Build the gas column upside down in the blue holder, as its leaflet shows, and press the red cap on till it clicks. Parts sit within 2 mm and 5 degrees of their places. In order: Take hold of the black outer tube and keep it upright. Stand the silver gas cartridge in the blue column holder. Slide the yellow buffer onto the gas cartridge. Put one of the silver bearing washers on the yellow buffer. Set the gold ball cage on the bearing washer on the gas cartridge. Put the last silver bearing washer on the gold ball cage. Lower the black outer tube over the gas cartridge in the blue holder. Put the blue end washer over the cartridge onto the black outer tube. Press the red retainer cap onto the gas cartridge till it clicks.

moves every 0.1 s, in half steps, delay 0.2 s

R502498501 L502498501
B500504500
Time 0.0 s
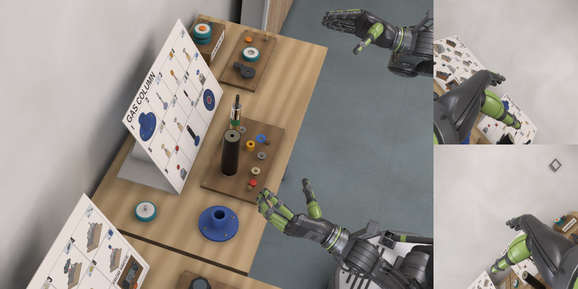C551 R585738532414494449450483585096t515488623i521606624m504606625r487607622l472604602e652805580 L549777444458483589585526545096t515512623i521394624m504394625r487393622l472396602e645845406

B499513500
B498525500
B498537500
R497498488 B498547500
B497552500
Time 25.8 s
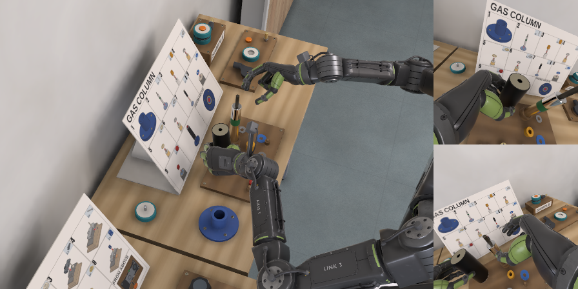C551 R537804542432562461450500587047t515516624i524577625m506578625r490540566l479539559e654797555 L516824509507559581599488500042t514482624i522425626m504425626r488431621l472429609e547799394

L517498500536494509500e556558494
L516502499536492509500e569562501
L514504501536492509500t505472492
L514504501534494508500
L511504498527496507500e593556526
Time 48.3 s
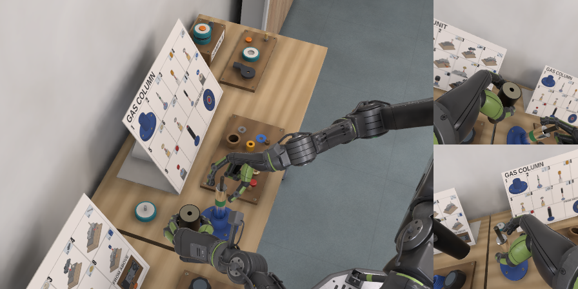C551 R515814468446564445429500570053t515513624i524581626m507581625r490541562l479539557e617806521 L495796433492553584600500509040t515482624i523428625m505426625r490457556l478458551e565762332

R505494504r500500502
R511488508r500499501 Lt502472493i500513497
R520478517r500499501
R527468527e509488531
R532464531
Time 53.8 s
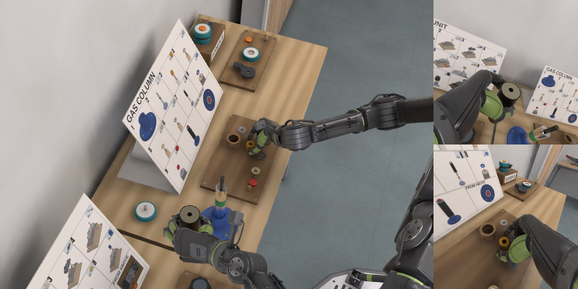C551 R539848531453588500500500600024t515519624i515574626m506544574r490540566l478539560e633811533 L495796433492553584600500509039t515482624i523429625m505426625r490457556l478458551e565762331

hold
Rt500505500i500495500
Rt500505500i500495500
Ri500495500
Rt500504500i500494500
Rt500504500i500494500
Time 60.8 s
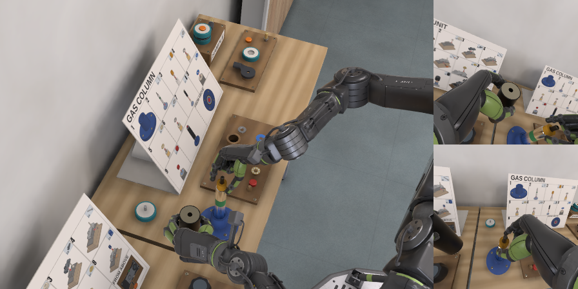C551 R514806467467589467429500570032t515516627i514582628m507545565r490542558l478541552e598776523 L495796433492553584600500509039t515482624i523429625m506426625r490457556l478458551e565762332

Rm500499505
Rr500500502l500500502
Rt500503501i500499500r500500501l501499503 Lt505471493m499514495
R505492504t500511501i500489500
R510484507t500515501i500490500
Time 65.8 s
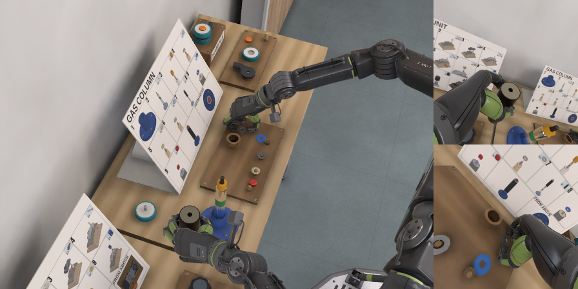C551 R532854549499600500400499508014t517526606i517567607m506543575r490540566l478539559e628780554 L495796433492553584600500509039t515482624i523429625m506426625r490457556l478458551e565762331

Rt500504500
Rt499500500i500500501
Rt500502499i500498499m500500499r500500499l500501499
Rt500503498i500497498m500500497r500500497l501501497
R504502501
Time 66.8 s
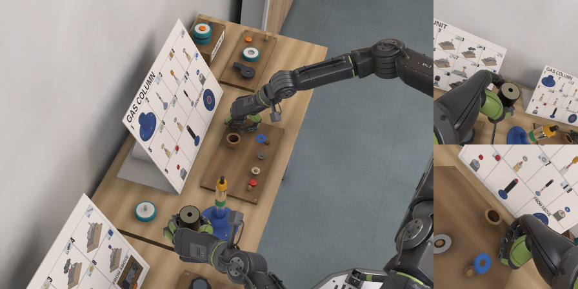C551 R533853549500600500400500508010t518529607i518564608m506543571r490540563l479540556e629780554 L495796433492553584600500509039t515482624i523429625m506426625r490457556l478458551e565762332

R494446461
R489442445
R486442431t500503498m500501498r500501499l500501499
R485442422501498498500
R483442418e463474483
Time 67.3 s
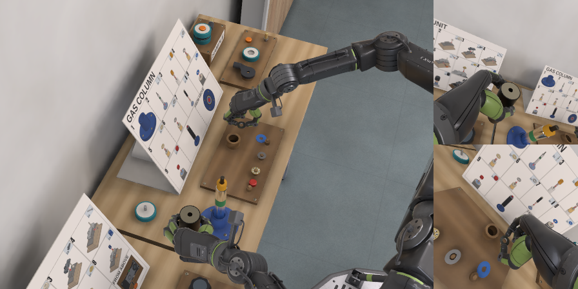C551 R531839540500600500400500508010t518529607i518564608m506543567r490540559l478541553e628774556 L495796433492553584600500509039t515482624i523429625m506426625r490457556l478458551e565762331

R483440415500498500500m500500499r500501499e458472479
R484440417e456474475
R486440418
R484440417500498500500
R484440417
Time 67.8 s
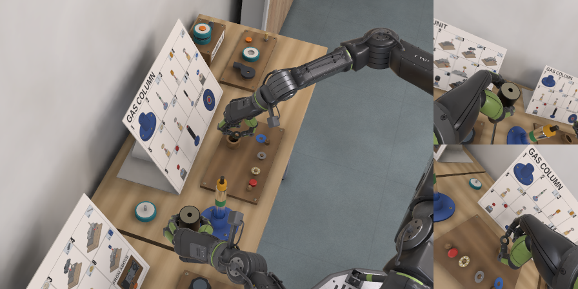C551 R525823518500600500400500507010t518529607i518564608m506544565r490541558l478541553e618768551 L495796433492553584600500509039t515482624i523429625m506426625r490457556l478458551e565762331

R484440417
R483440418
R483440418e453464449
R486442418500498500500
R485442419
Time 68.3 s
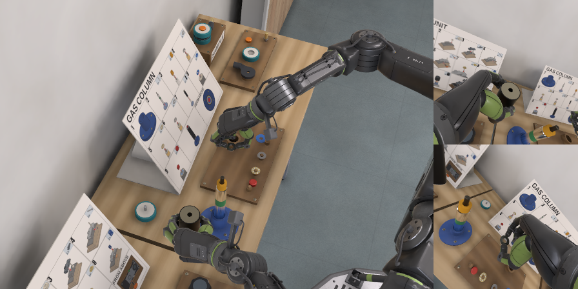C551 R520807494500600500400500506010t518529607i518564608m506544565r490541558l478541553e606761540 L495796433492553584600500509039t515482624i523429625m506426625r490457556l478458551e565762331

R485448422
R486454431500498503500
R490472446e477470453
R496490462e485468467
R500504483e493484482
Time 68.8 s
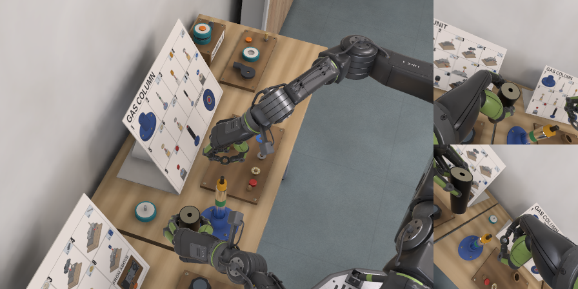C551 R515793473500600500400500504010t518529607i518564608m507544565r490541558l478541553e595753525 L495796433492553584600500509039t515482624i523429625m506426625r490457556l478458551e565762332

R502508497
hold
R503500502
hold
hold
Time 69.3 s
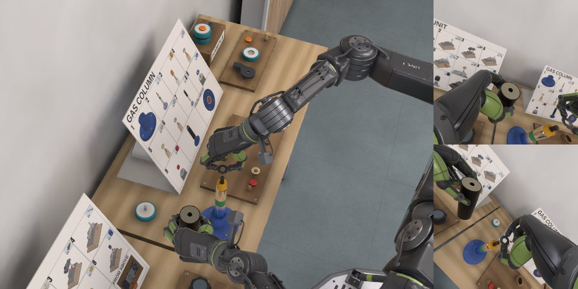C551 R514794467500600500400500504010t518529607i518564608m507544565r490541558l478541553e593749521 L495796433492553584600500509039t515482624i523429625m506426625r490457556l478458551e564762332

hold
hold
hold
R504508498
R505518496
R505524496
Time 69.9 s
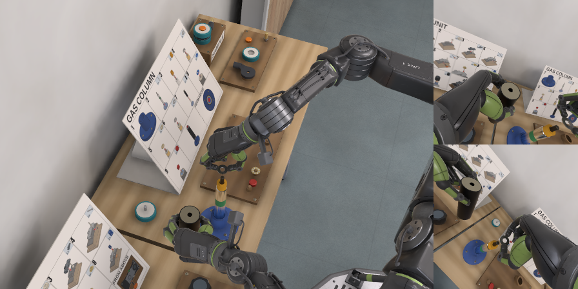C551 R514794467500600500400500504010t518529607i518564608m506544565r490541558l478541553e593749521 L495796433492553584600500509039t515482624i523429625m506426625r490457556l478458551e565762332

R504526501
R503520502
R503512502
R504508501
R504508501
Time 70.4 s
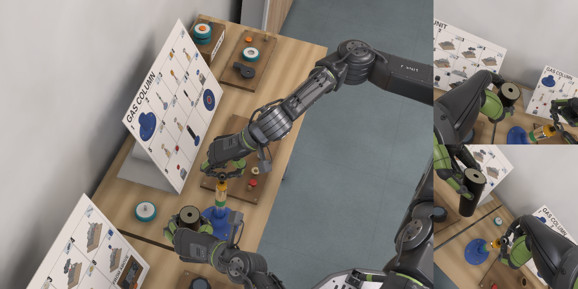C551 R514800467500600500400500504010t518529607i518564608m507544565r490541558l478541553e593753521 L495796433492553584600500509039t515482624i523429625m506426625r490457556l478458551e564762332

R502516501
R502522501
R504518501
R504512501
hold
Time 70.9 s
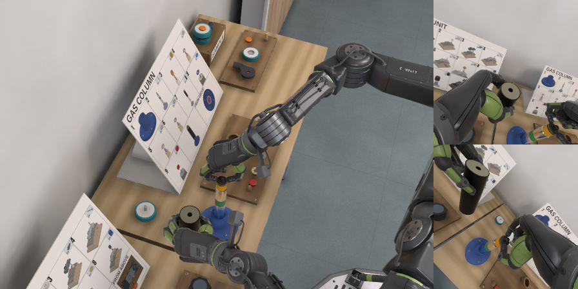C551 R514805467500600500400500504010t518529607i518564608m506544565r490541558l478541553e593755521 L495796433492553584600500509039t515482624i523429625m506426625r490457556l478458551e564762332

hold
hold
Lt504472493
Rt499502499r499501499
Rt500501499i500498499r500501500
Rt500499500i500501500r500499500
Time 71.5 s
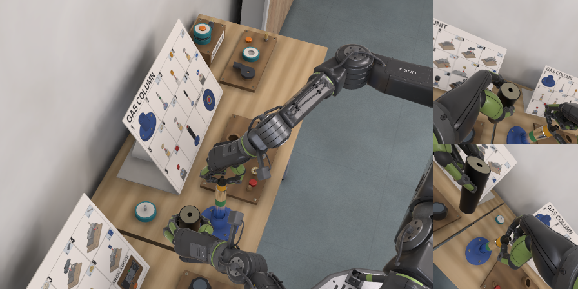C551 R514807467500600500400500504010t518529607i518564608m506544565r490541558l478541553e593756521 L495796433492553584600500509039t515482624i523429625m506426625r490457556l478458551e564762332

Rt500497500i500503500r500499500
Rt500494502i500505500
Rt499493500i499508500m500499503r500500502l500499502
Rm500500506r500499504l500498503
Rm500499507l500499502
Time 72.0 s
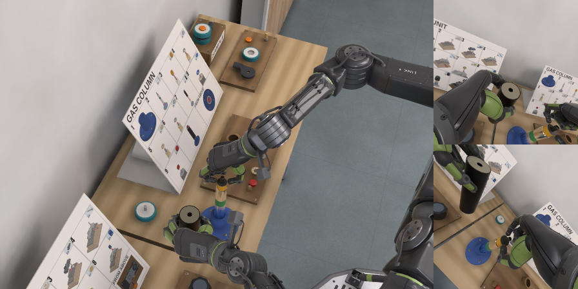C551 R514807467500600500400500504016t518525608i518567608m507544565r490541558l478541553e593756521 L495796433492553584600500509039t515482624i523429625m506426625r490457556l478458551e564762332

Rm500500506l501498503
Rr500500502l501499503
Rm500500502r500500502
R503490500r500500502
R504482501m500500501r500500502l500500502
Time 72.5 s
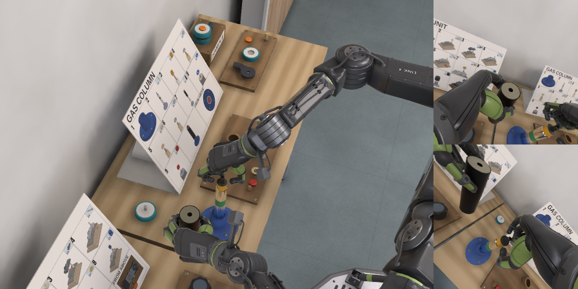C551 R514807467500600500400500504022t517521607i517572608m506543573r490540562l479539557e593756521 L495796433492553584600500509039t515482624i523429625m506426625r490457556l478458551e564762332

R512478514500502500500r500500502
R522482531r500500502
R532508548500504500500e522500544
R541538562500506500500e533516556
R545556567498506499500e537530557
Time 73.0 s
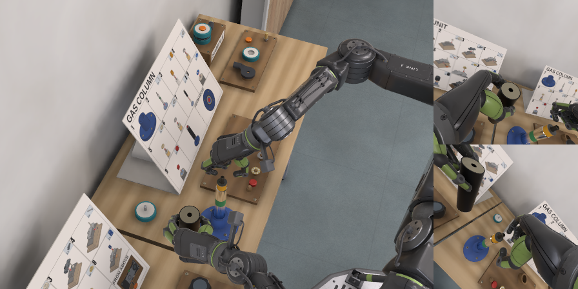C551 R517803471500600500400499505022t517521607i517572608m506543574r490540565l479539559e595755525 L495796433492553584600500509039t515482624i523429625m506426625r490457556l478458551e564762332

R546562569498506499500e540534554
R548564567500506500500e544532552
R546562566500506500500
R545562567500506500500
R545564567500506500500
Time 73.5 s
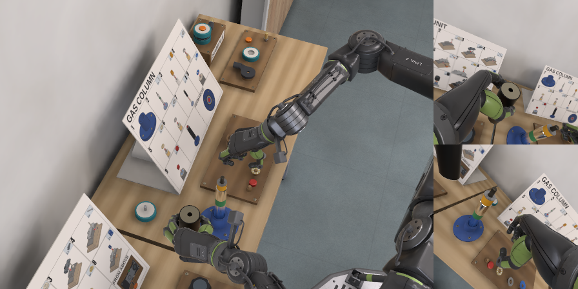C551 R529820490500600500401500511022t517521607i517572608m506543574r490540566l479539559e606762541 L495796433492553584600500509039t515482624i523429625m506426625r490457556l478458551e565762332

R541560560
R537560554500504500500
R528552540500504500500e528520516
R518544526
R511532513
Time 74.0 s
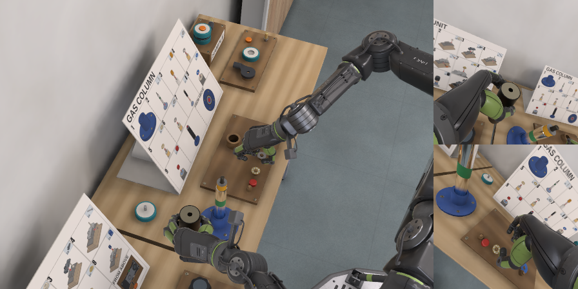C551 R539836505500600500401500516022t517521607i517572608m506543574r490540566l479539559e620771552 L495796433492553584600500509039t515482624i523429625m506426625r490457556l478458551e565762332

R505520504
R503508500
hold
R502498501
hold
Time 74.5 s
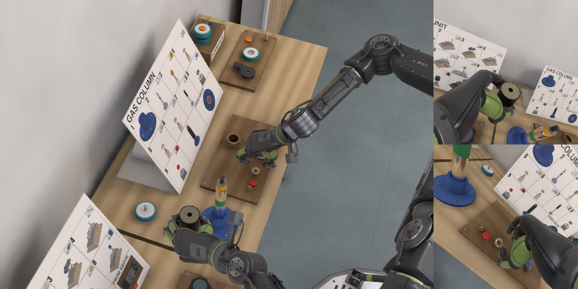C551 R541844508500600500401500516022t517521607i517572608m506543574r490540566l479539559e622774552 L495796433492553584600500509039t515482624i523429625m506426625r490457556l478458551e565762331

Lt502472493i500511498
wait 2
R503504500 Lt503472492i499511498m500518495
R504512498 Lt500478493i498510498m500517495
R504520498
R504524498 Lt499478493
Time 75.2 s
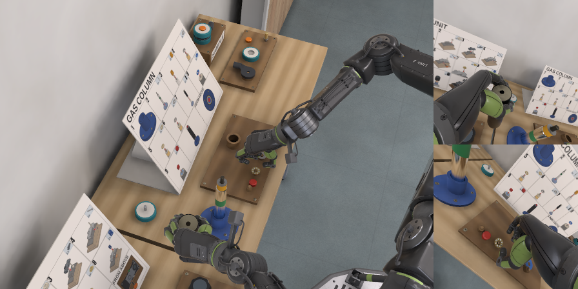C551 R541845508500600500401500516022t517521607i517572608m506543574r490540566l479539559e622775552 L495796433492553584600500509024t517472623i524437624m506430624r490456556l478458551e565762332

R504520498
R503510500
R502504501
hold
Lt498477492
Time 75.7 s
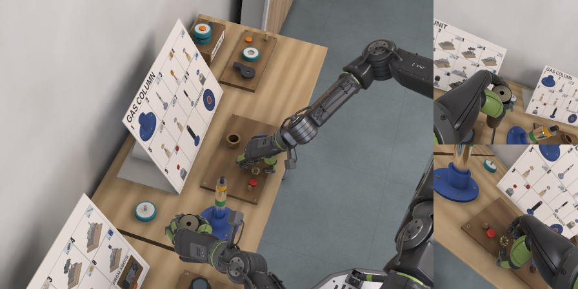C551 R541850508500600500401500516022t517521607i517572608m506543574r490540566l479539559e622778551 L495796433492553584600500509022t517473623i523439624m507432625r490456555l478458550e565762332

hold
Rt500505500i500495500
hold
Ri500495500
Ri501495500
Rt501502500i501495500
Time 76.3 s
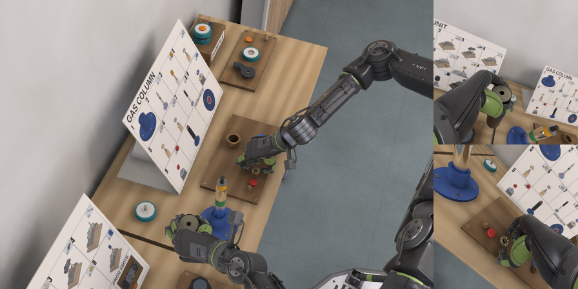C551 R541850508500600500401500516016t517525607i517568608m506543574r490540566l479539559e622778551 L495796433492553584600500509022t517473623i523439624m507432625r490456555l478458550e565762332

Ri501495500 Lt497477493i499507498
Rt500503500i500495500
Rt500500499i500499499
Rt499502498i500497498m500500499r500500499l500501499
Rt500503498i501497498m500500497r500500497l501500497
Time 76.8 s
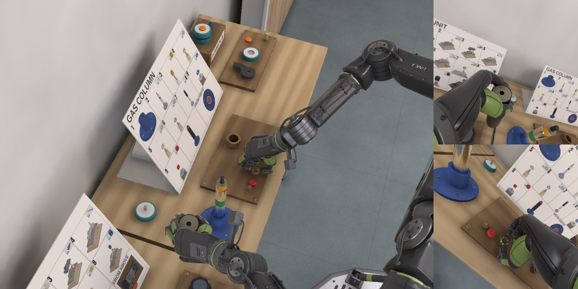C551 R541850508500600500401500516011t517527607i518563609m507543574r490540566l479539559e622778551 L495796433492553584600500509023t517473624i523439624m507432625r490456556l478458551e565762332

R503498500
R503488500i501496499m500500497r500500497l501501497
R503476500m500500497r500500497l501500497
R501464498i500495498m500500497 Lt497477492i499506498
R498454493m500500497r500500497l500500498e490472503
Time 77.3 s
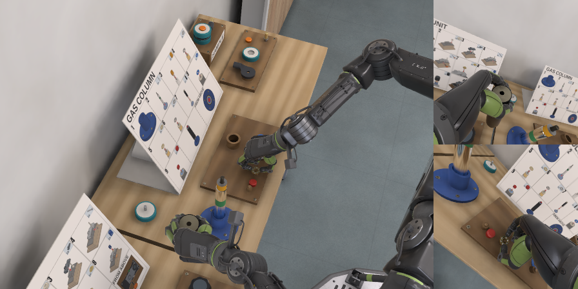C551 R541849508500600500401500516010t517528606i518563608m507543571r490540562l479539556e622778551 L495796433492553584600500509023t516473624i523439624m507432625r490456556l478458551e565762332

R490444483e480466497
R484436471500498500500m500500497r500501498l500501499
R476430458500496500500
R468422449500494500500
R464422444m500501498r499501499l500501499
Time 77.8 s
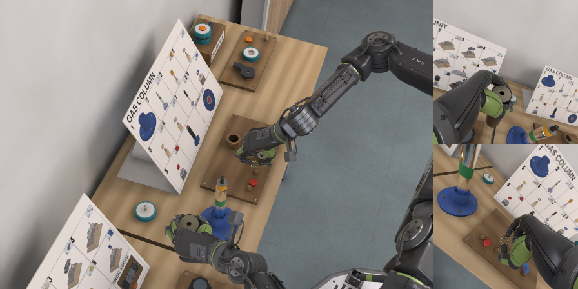C551 R538834503500600500401500515010t517528606i518563608m507543566r491540559l479540553e619771551 L495796433492553584600500509023t516473624i523439624m507432625r490456556l478458551e565762331

R462418440500496500500e446458455
R462418437500494500500e448454452
R462418437500494500500r500502499e454456451
R462420440500494500500e458456449
R464420441500494500500
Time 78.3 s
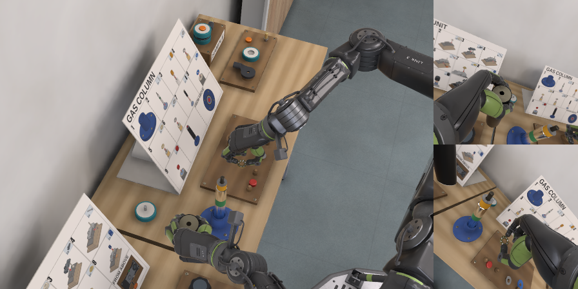C551 R527813486500600500401500510011t517528606i518563608m507544564r490541558l478541552e606760541 L495796433492553584600500509023t516473624i523439624m507432625r490456556l478458551e565762332

R465422442499494502500
R469432445
R475454457502496501500
R481476469
R492496484499498502500
